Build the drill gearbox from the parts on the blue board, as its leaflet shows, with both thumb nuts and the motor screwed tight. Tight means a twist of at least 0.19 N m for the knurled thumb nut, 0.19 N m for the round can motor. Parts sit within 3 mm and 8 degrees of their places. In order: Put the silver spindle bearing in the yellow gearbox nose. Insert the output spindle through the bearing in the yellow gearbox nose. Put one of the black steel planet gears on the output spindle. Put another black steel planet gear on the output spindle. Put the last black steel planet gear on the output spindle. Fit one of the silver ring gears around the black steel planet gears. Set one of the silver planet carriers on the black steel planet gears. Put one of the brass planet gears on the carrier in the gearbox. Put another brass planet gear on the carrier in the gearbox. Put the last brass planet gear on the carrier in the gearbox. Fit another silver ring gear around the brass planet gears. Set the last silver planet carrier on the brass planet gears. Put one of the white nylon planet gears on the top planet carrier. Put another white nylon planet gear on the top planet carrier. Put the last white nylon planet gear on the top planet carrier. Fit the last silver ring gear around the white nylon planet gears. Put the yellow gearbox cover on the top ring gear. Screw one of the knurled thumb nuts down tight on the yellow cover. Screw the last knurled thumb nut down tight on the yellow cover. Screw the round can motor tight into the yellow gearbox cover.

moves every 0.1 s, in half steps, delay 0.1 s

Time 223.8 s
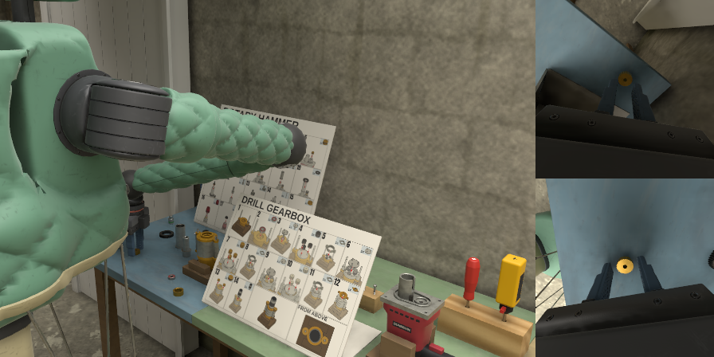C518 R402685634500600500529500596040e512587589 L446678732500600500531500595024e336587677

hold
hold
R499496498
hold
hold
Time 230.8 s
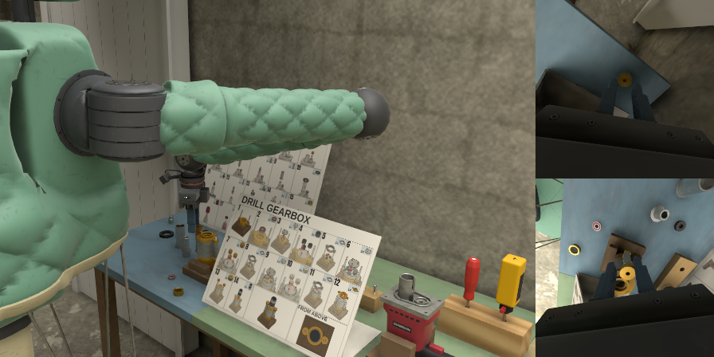C518 R452655610500600500512500599029e556558552 L446678732500600500531500595024e336587677

R513498506
R478498511
R455498506
R461496498
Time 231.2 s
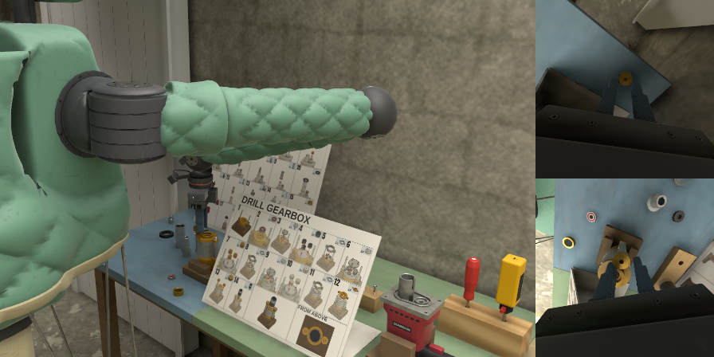C518 R455656610500600500512500599029e557557551 L446678731500600500531500595024e335587677

R486496488
R523498484
R546498487
R540498497
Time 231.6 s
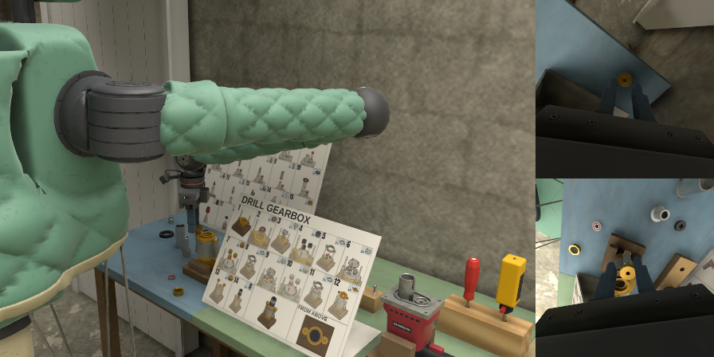C518 R452655609500600500512500599029e556558552 L446678732500600500531500595024e336587677

R515498505500500500500
R478496511
R453498507
R461498498e477506532
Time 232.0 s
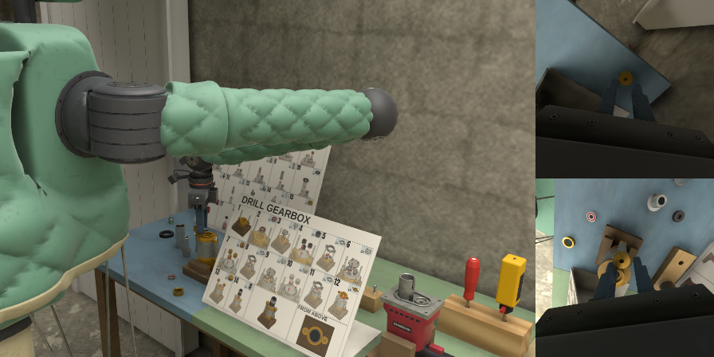C518 R455655610500600500512500599028e557558550 L446678731500600500531500595024e335587677

R486498488
R523496484
R546498487
R542498496
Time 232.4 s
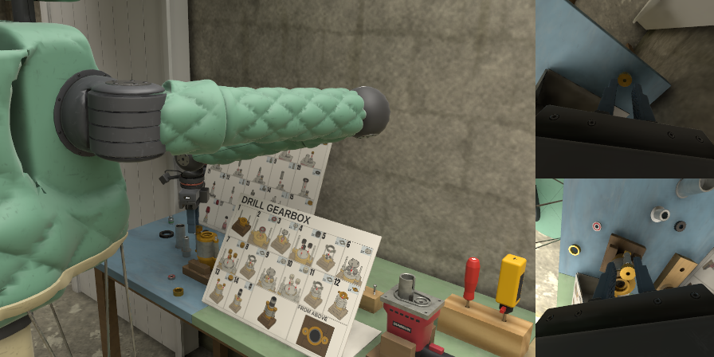C518 R452655609500600500511500599029e556558552 L446678732500600500531500595024e336587677

R515498505
R478496511
R454498509
R461498498
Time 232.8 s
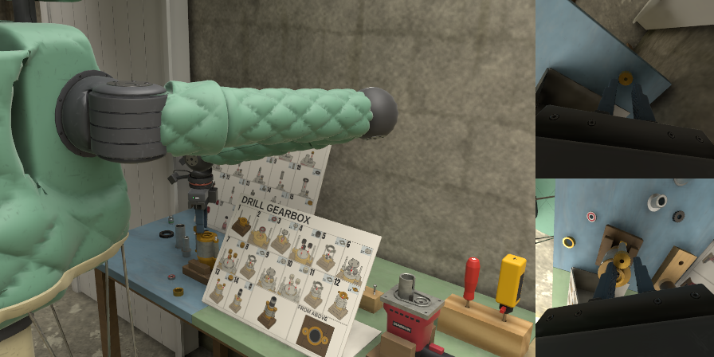C518 R455655610500600500512500599028e557557550 L446678731500600500531500595024e336587677

R484498489
R510498489
R525496494
R522496498
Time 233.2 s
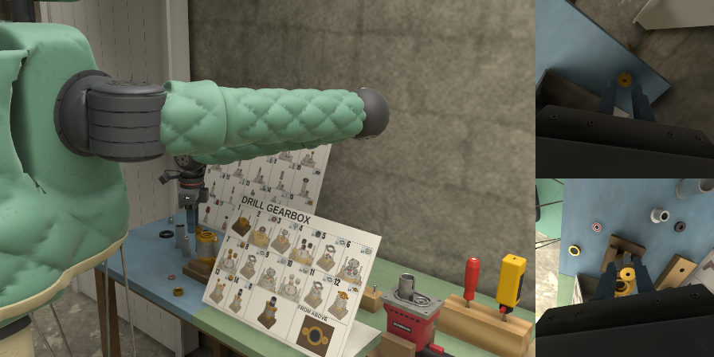C518 R451656610500600500512500599028e555558553 L446678732500600500531500595024e336587677

hold
R499498498
hold
hold
